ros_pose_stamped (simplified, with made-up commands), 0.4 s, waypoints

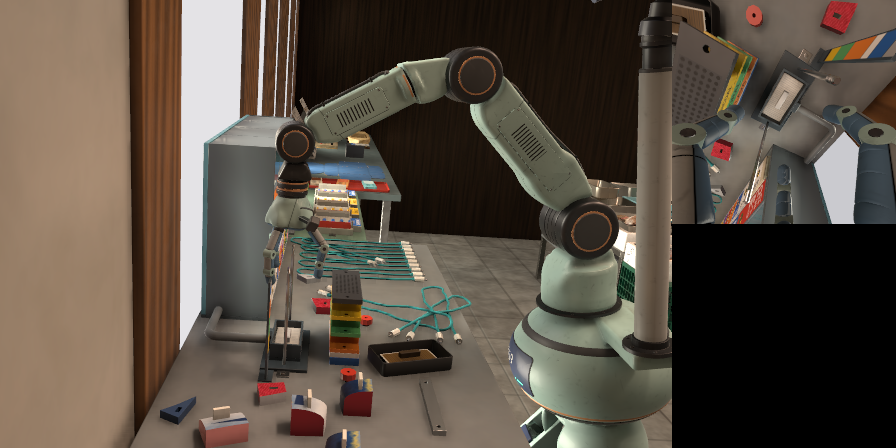R 539 55 172, 0 1 -100, 100 1 0, 98, tips 0 -58 147, 49 28 147, -49 29 147. Base. Camera 468 1254 577, -1 -97 -25, -100 0 7
pose: {position: {x: 0.5390, y: 0.0555, z: 0.1720}, orientation: {x: -0.703, y: -0.711, z: -0.003, w: 0.002}}
gripper: {position: 0.0985}
thumb: {thumb_x: 0.0000, thumb_y: -0.0579, thumb_z: 0.1470}
index: {index_x: 0.0494, index_y: 0.0283, index_z: 0.1470}
middle: {middle_x: -0.0493, middle_y: 0.0285, middle_z: 0.1467}
base: {forward: 0.0000, left: 0.0000, turn_left: 0.000}

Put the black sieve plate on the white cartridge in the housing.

pose: {position: {x: 0.4892, y: 0.0539, z: 0.2173}, orientation: {x: -0.700, y: -0.713, z: 0.015, w: 0.022}}
gripper: {position: 0.0994}
thumb: {thumb_x: 0.0000, thumb_y: -0.0583, thumb_z: 0.1469}
index: {index_x: 0.0502, index_y: 0.0286, index_z: 0.1469}
middle: {middle_x: -0.0493, middle_y: 0.0294, middle_z: 0.1474}
base: {forward: -0.0001, left: 0.0002, turn_left: 0.000}
